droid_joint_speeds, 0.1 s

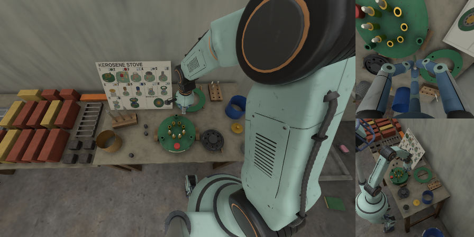R joints -23 24 114 -5 36 32, 402 176 160, 1 0 -100, 100 -9 1, 5, tips 0 -10 146, 10 5 146, -9 5 146. Torso joints 294. Base. Head 0 62. Camera 35 210 747, 46 0 -89, 0 -100 0

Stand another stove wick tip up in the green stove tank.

[-0.45, -0.10, 0.21, -0.09, -0.08, 0.53, 1.00, 0.000, 0.000, 0.000, 0.000, 0.000, 0.000, 0.000, 0.000, 0.000, 0.000, 0.000, 0.000, 0.00, 0.00, 0.00]
